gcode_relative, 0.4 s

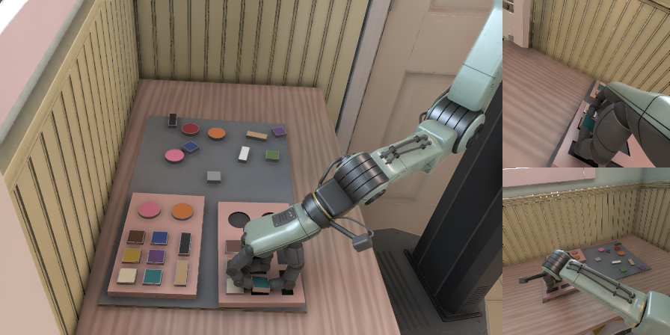R 613 275 25, 17 21 -96, 98 -14 14, 13, tips 23 33 129, 23 78 131, 8 54 78, -13 50 69. Camera 782 713 706, -21 -73 -65, -98 20 9

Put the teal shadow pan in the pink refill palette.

G91 G1 X-1.5 Y-1.2 Z-0.1 A0.0 B0.0 C0.0 S14.9
M100 (thumb) -0.1 -2.6 1.1
M100 (index) -0.4 5.9 1.8
